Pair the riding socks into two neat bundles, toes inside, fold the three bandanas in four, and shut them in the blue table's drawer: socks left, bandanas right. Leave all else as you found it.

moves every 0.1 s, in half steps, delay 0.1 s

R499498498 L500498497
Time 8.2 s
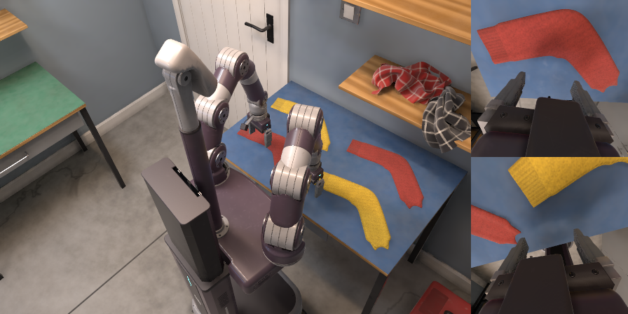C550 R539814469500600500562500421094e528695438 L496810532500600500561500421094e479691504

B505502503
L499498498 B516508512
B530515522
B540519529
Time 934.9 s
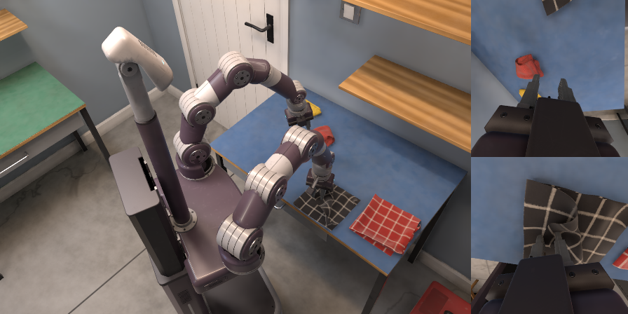C550 R550829468499600500593501464023e525715436 L538785517515598515403517484040e482684485

R505502496
R505502496500500500495
R505504496
R505502496500500500497
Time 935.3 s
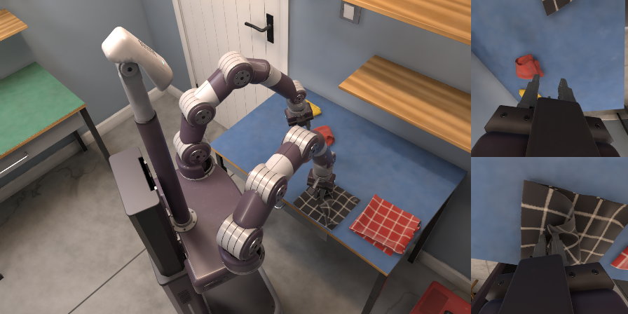C550 R551829468499600500593501464014e526715436 L538785517515598515403517484040e482684485

R505502496
R505504496500500500497
R505502496
R503502495500500500497
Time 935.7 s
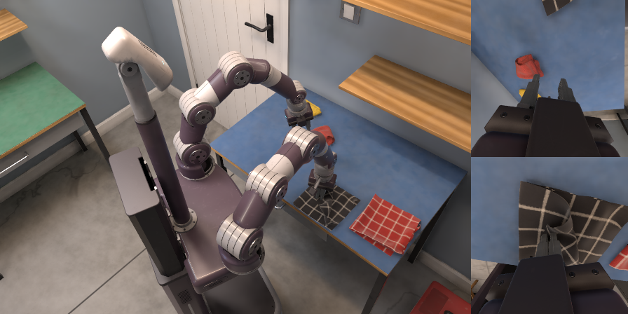C550 R552829468499600500593501464006e526715435 L538785517515598515403517484040e482684485

R505504496
R503502495
hold
hold
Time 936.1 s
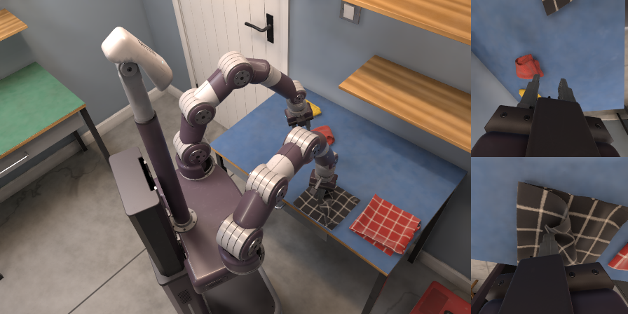C550 R552829467499600500593501464000e527715435 L538785517515598515403517484040e482684485

hold
R499504497
hold
hold
R500502496
hold
hold
hold
R499504497
hold
hold
R500502496
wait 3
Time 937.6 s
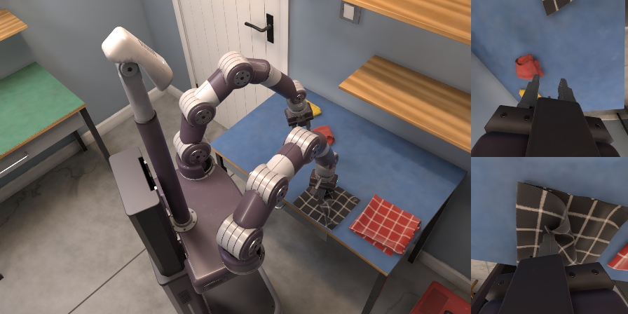C550 R553829467499600500593501464000e527715435 L538785517515598515403517484040e482684485

R499504497
hold
R499502497
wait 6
R499504497
hold
R500502496
hold
hold
hold
R499504497
hold
hold
R499502497
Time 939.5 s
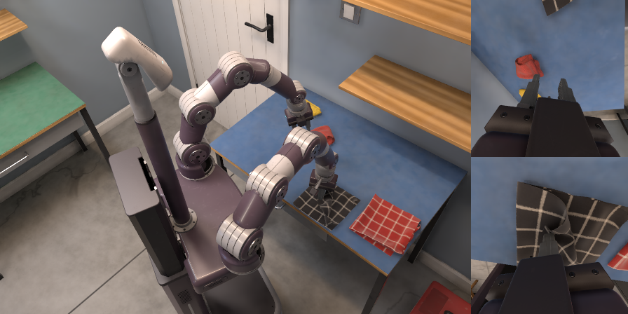C550 R553829467499600500593501464000e527716435 L538785517515598515403517484040e482684485

hold
hold
hold
R499504497
hold
hold
R499502497
hold
hold
hold
R499504497
hold
R499502497
hold
hold
hold
R499504497
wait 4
R499498497500492500500
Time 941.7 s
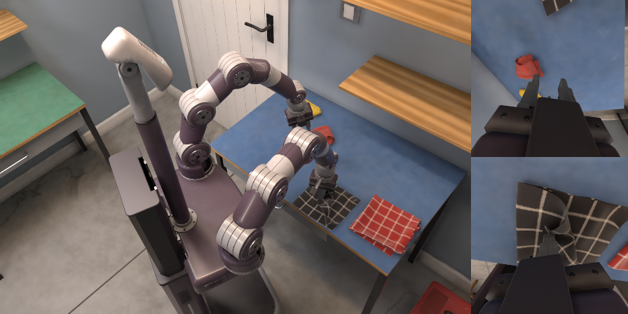C550 R553829467499600500593501464000e527716435 L538785517515598515403517484040e482684485

R502494496501486498500
R512494495501488498500
R522494493500490500500
R527496492500492500500
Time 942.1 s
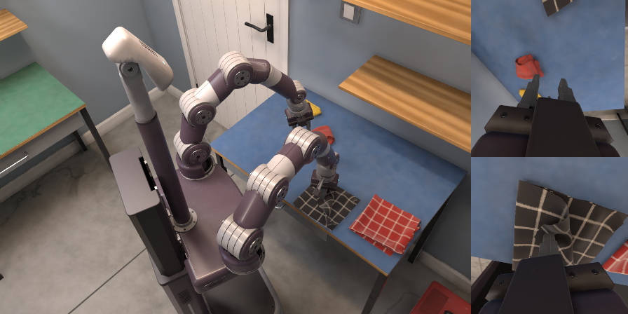C550 R554828467500600501596500471000e527715435 L538785517515598515403517484040e482684485

R529498492500494500500
R529498492500494500500
R531498493499494497500
R531498493501494498500
